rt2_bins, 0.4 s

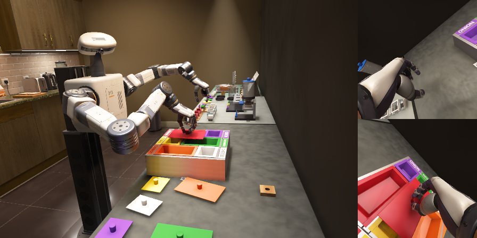R 509 -31 927, 0 1 -100, 97 25 0, 12, tips 15 30 124, 24 57 125, 6 57 125, -10 42 56, -22 42 51. L 522 359 993, 0 0 -100, -100 1 0, 29, tips 11 -14 124, 21 -72 125, 6 -44 74, -9 -40 66, -22 -39 60. Base. Camera 760 -1043 1282, -26 92 -27, 96 26 -6

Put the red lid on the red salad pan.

0 113 193 122 128 127 126 255 128 128 128 128 128 128 128 128 128 128 128 128 128 128 128 128 128 128 128 128 128 178 128 128 128 128 128 128 128 128 128 128 128 128 128 128 128 128 128 128
